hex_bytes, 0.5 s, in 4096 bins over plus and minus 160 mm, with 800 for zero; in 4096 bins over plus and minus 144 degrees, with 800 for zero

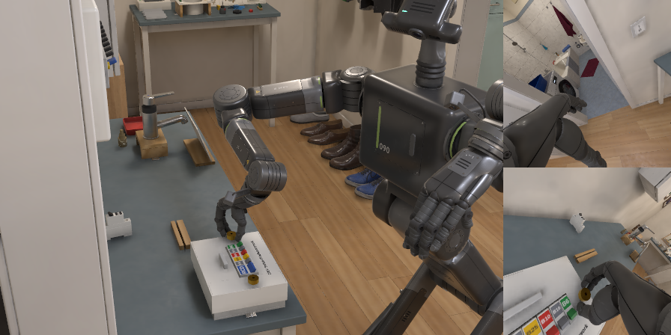R -44 898 1415, 0 100 0, -71 0 71, 27, tips 15 26 124, 24 68 126, 7 69 125, -10 43 56, -22 42 51. L 289 544 864, 0 100 1, 85 0 52, 96, tips 15 12 123, 21 -106 124, 4 -106 125, -13 -107 122, -28 -104 102. Base. Camera 991, 0 45 89, 100 -1 0

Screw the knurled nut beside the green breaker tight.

7F58117B58018024CCB5D8008008008007F27FF8008008008027EA8728047ED85A8048077FC800800800000800800800800800800800800800800800800800800800800800800
